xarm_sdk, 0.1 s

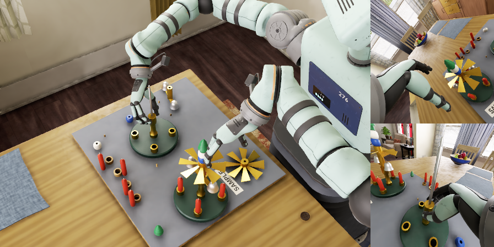R 511 -292 113, -23 53 -82, 92 39 0, 26, tips 12 20 104, 22 59 106, 5 60 105. L 467 16 273, 0 0 -100, -100 0 0, 81, tips 13 10 103, 18 -89 104, 3 -90 105. Camera 827 470 1049, -32 -56 -76, -87 49 0
right.set_servo_cartesian([510.8, -292.4, 112.8, 180.0, -35.2, 113.0])
right.set_gripper_position(279)
right.move_thumb(12.3, 20.1, 104.1)
right.move_index(21.7, 58.5, 105.6)
right.move_middle(4.8, 59.9, 105.3)
left.set_servo_cartesian([466.6, 15.6, 273.2, 179.9, 0.1, -90.0])
left.set_gripper_position(850)
left.move_thumb(12.7, 10.3, 103.3)
left.move_index(17.8, -89.1, 104.3)
left.move_middle(3.4, -89.5, 105.2)

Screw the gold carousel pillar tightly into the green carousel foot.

right.set_servo_cartesian([512.5, -292.2, 113.1, 180.0, -35.3, 122.3])
right.set_gripper_position(331)
right.move_thumb(12.4, 17.2, 104.1)
right.move_index(21.2, 61.4, 105.1)
right.move_middle(5.3, 61.4, 105.2)
left.set_servo_cartesian([466.9, 15.5, 272.8, 179.9, 0.1, -90.0])
